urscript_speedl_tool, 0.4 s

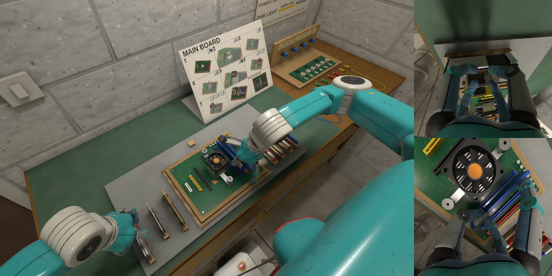R 90 573 348, -26 95 15, 77 11 62, 0, tips 0 -6 122, 77 0 121, 0 6 121, -78 0 121. L -198 558 139, 9 96 27, -98 4 17, 29, tips 0 21 123, 21 0 123, 0 -21 123, -21 0 123. Base. Camera 1521, -1 79 61, 100 2 0

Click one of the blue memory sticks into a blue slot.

speedl(in_tool([0.002, -0.010, 0.006, 0.01, 0.01, 0.01]), a=5) # right
rq_move(255) # right
set_thumb([0.000, 0.000, 0.000]) # right
set_index([0.000, 0.000, 0.000]) # right
set_middle([0.000, 0.000, 0.000]) # right
set_ring([0.008, 0.000, 0.003]) # right
speedl(in_tool([0.001, 0.001, 0.000, 0.00, 0.00, 0.00]), a=5) # left
rq_move(196) # left
set_thumb([0.000, 0.000, 0.000]) # left
set_index([0.000, 0.000, 0.000]) # left
set_middle([0.000, 0.000, 0.000]) # left
set_ring([0.000, 0.000, 0.000]) # left
set_base([0.000, 0.000, 0.000])
